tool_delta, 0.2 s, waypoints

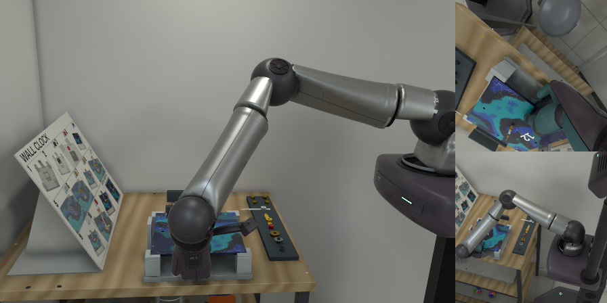R -45 459 802, -10 22 97, 8 97 -21, 0, tips 15 38 123, 25 53 125, 6 52 125, -10 43 56, -22 41 51. Base. Camera 1352, 1 28 96, 100 -4 0

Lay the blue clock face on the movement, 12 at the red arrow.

R500497499486499506500t500498500i499502500m500502500r500500500l500500500 B500500500
